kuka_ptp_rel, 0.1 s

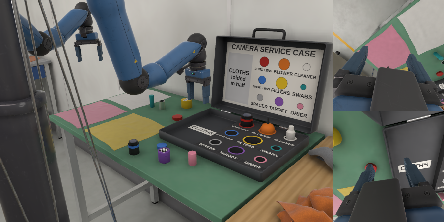R joints 42 8 103 -1 -110 1, 372 -482 97, 0 -1 -100, -69 -72 1, 72. L joints -18 42 74 0 -115 18, 623 38 231, 0 0 -100, 0 -100 0, 94. Torso joints 736. Base. Camera -799 -476 498, 93 10 -36, 9 -99 -6

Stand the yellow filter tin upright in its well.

R: PTP_REL {A1 -2.39, A2 1.32, A3 -2.10, A4 -0.01, A5 0.77, A6 2.39}
